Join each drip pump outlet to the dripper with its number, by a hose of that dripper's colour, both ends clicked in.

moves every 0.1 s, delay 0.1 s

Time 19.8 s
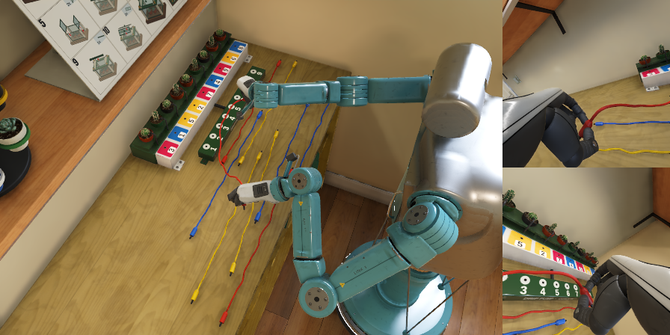C554 R499766511503596529457475587001t518535606i518557608m506545562e577742496 L495770418471593521595525521002t518466606i519443608m506455562e543770352

B529481469
B539474458
B545470450
B547468447
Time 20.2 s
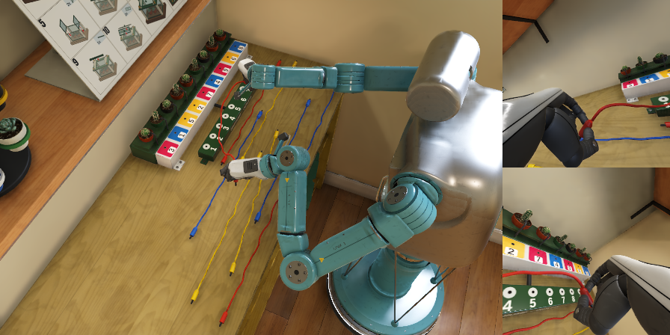C554 R500766536506596529465475590001t518535606i518557608m506545562e576742514 L488770443473593524596525512002t518466606i519443608m506455562e530770373

L500500500 B547468448
B544471452
B537476459
B527482469
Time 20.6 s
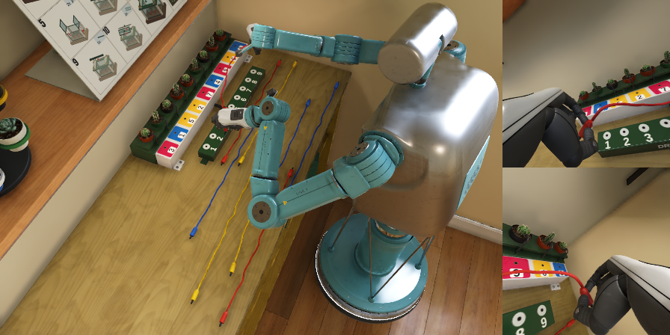C554 R508766580510596527480476595001t518535606i518557608m506545562e580742546 L481771491477593527597525497002t518466606i519443608m506455562e511770414

B516489481
hold
L500499498501500500500
hold
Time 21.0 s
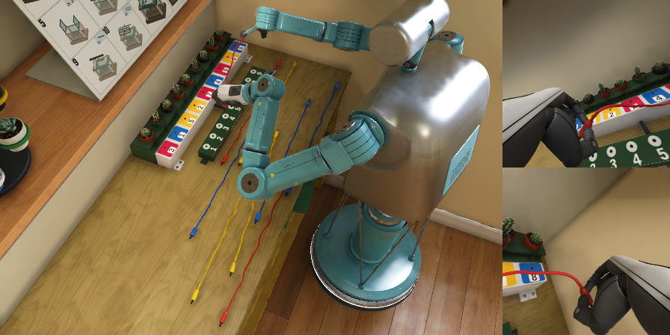C554 R513766598512596526486476596001t518535606i518557608m506545562e583742559 L481770510479593529596525490002t518466606i519443608m506455562e506770432

hold
hold
hold
hold
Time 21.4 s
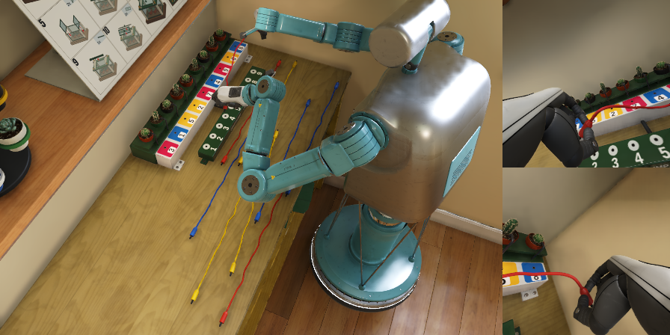C554 R513766596512596526486475596001t518535606i518557608m506545562e583742558 L481770509479593529596525491002t518466606i519443608m506455562e506770431

hold
Lt501494498i502509494m500500501
hold
hold
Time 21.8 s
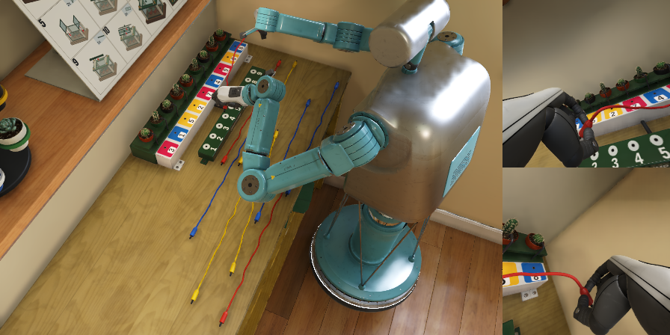C554 R513766596512596526486475596001t518535606i518557608m506545562e583742558 L481770509479593529596525491002t518466606i520443608m506455562e506770431

hold
hold
hold
hold
R499504499500502508500 L507500515505505498500
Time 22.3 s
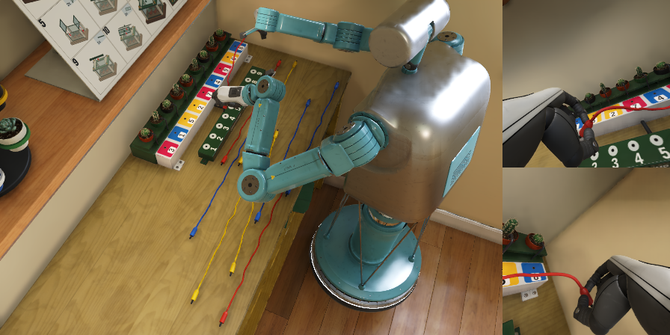C554 R513766596512596526486475596001t518535606i518557608m506545562e583742558 L481770509479593529596525491002t518466606i521443607m506455563e506770431

R499508497500503515500e512516515 L515501529511510496500
R500510497500504518500e515517518 L518501536514512495500
R499510497499504518500t500509496m500500501e514516515 L518500537514512495500t501492497i500510494
R498510496499504518500e513518510 L517500535513512495500
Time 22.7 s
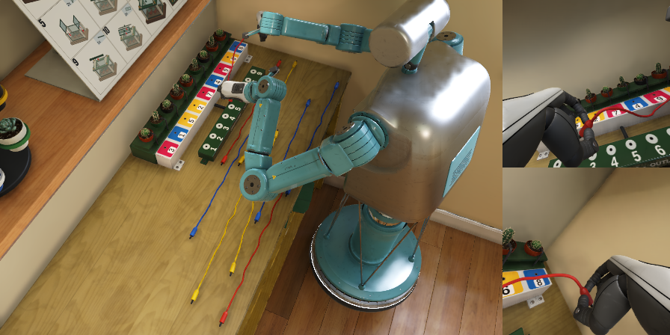C554 R512768596496596527494473596001t518535606i518557608m506545562e587747563 L486770520488589543596522482002t518466606i521443607m506455563e508774434

R499510496500504518500 L515501531512510496500t502489495i501511492
R499510496500504518500 L509500518508506498500t502487494i502513491
R499509496500503518500 L504500506t502488495
R499509497500503517500 Lt501493497i502509494m500500499
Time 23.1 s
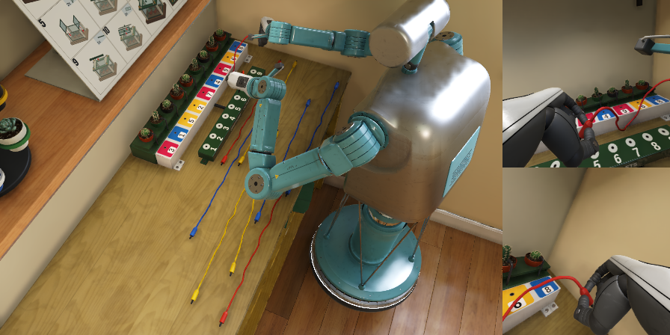C554 R511773594472592528507473596001t518535606i518557608m506545563e592756566 L493770533500582557594520473002t518466606i519443607m506455563e512778437

R498510497499504517500 Lt500493497
R498510497499504518500
R498510496500504518500
R499510496500504518500
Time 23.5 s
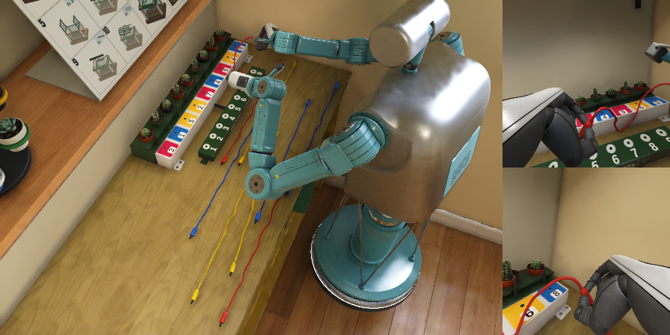C554 R509776592450581529519477596001t518535606i518557608m506545563e597764566 L493770533500581558594520472002t518466606i519443607m506455562e512778437

R498510496500504518500
R498510497500504518500e510514497
R498511497500504518500
R499510497500504518500
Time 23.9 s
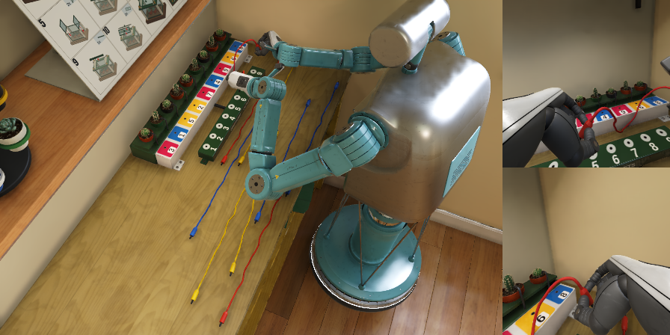C554 R507780591432565533530484594001t518535606i518557608m506545563e602772564 L493770533500582558594520472002t518466606i519443607m506455562e512778437

R498510496500503518500
R498510495500503518500
R498509496500504516500
R499506498500503510500
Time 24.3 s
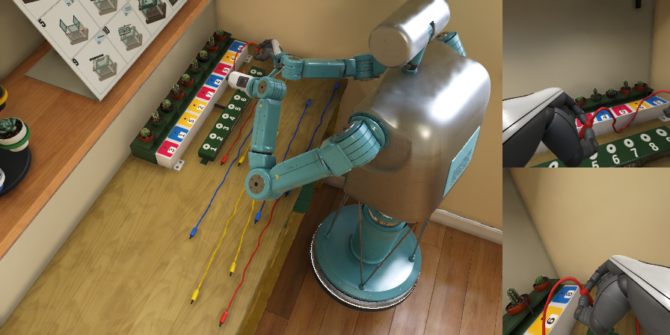C554 R506783590419545537538493592001t518535606i518557608m506545563e605778560 L493770533500582558594520472002t518466606i519443607m506455562e512778437

hold
hold
hold
hold
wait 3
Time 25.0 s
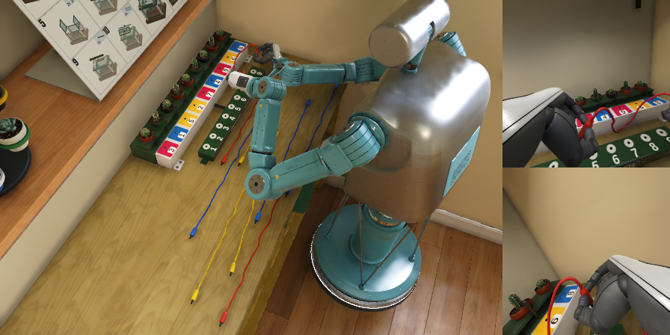C554 R506785589416537539541496591001t518535606i518557608m506545563e606779559 L493770533500582558594520472002t518466606i519443607m506455562e512778437

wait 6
R494507488
R490514478
R492518481e492501488
R497518491500500499500e496499497
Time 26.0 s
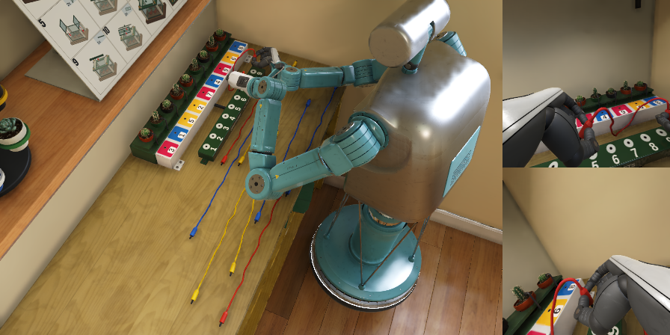C554 R504788585416537539541496591001t518535606i518557608m506545563e603780555 L493770533500582558594520472002t518466606i519443607m506455562e512778437

R499512498e499498500
hold
hold
hold
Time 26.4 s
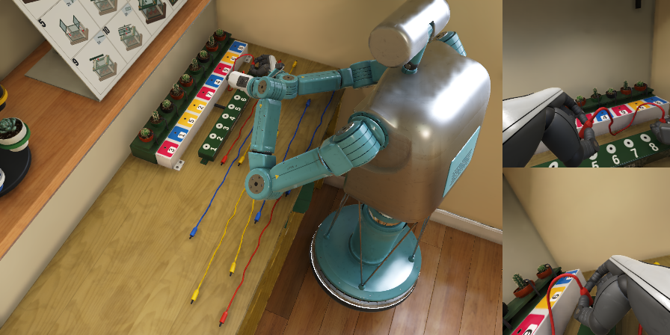C554 R503793582416538540541496591001t518534606i518557608m506545563e602779554 L493770533500581558594520472002t518466606i519443607m506455562e512778437

hold
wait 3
R501501500
R501502500 Lt499492497m500500501
R501503500
